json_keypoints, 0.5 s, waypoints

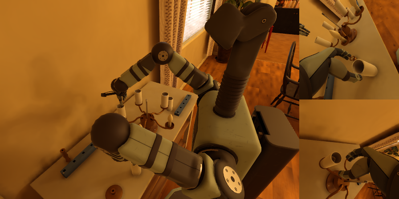R 557 -237 1065, -1 -1 -100, 34 -94 1, 42, tips 13 12 105, 20 67 106, 5 67 106, -8 34 55. L 394 16 926, 0 1 -100, -26 97 1, 63, tips 13 -2 105, 20 -77 106, 5 -77 106, -8 -34 55. Base. Camera 177 440 1642, 23 -77 -60, -96 -27 -2
{"right": {"points": [558.0, -235.3, 1185.4, 546.0, -207.3, 1065.2, 567.2, -266.1, 1065.6], "thumb": [12.7, 11.6, 104.8], "index": [19.8, 66.5, 105.5], "middle": [5.1, 66.7, 105.7], "ring": [-8.1, 33.7, 55.4]}, "left": {"points": [395.0, 13.8, 1046.3, 383.7, 55.5, 927.0, 405.2, -24.5, 925.7], "thumb": [12.8, -1.6, 104.5], "index": [19.9, -76.9, 105.6], "middle": [5.2, -77.2, 105.7], "ring": [-8.1, -33.7, 55.4]}, "base": [0.0, 0.0, 0.000]}

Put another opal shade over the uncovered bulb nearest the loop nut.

{"right": {"points": [626.8, -314.6, 1194.6, 604.5, -293.1, 1074.5, 648.3, -337.6, 1074.7], "thumb": [12.1, 11.0, 104.8], "index": [19.7, 66.2, 105.5], "ring": [-8.1, 33.8, 55.4]}, "left": {"points": [394.9, 12.3, 1045.6, 383.6, 54.0, 926.2, 404.9, -26.4, 925.0], "thumb": [12.8, -1.4, 104.5], "index": [19.9, -77.1, 105.5], "middle": [5.2, -77.4, 105.7], "ring": [-8.1, -33.7, 55.5]}, "base": [0.0, -0.1, 0.000]}
